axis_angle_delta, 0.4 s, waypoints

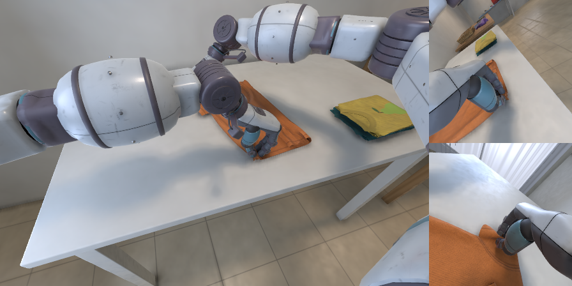R 798 -295 819, 0 1 -100, 16 99 1, 3, tips 22 49 150, 30 70 153, 6 74 153. L 496 -325 819, 0 -3 -100, 16 99 -3, 2, tips 22 -48 151, 29 -70 152, 6 -73 152. Base. Head -30 46. Camera 249 -39 1222, 60 -35 -72, -50 -86 0

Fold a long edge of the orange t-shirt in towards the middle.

right position: 0.0 -0.4 -0.5; rotation: -0.71 0.71 0.01 0.4; gripper: 0.0; thumb: 0.1 0.7 -0.2; index: 0.0 -0.6 -0.1; middle: 0.0 -0.4 -0.1
left position: 0.0 -0.3 -0.4; rotation: 0.98 0.18 -0.06 0.3; gripper: 0.0; thumb: 0.0 -0.8 -0.2; index: 0.0 0.4 -0.1; middle: 0.0 0.3 0.0
base: 0.0 0.0 0.0
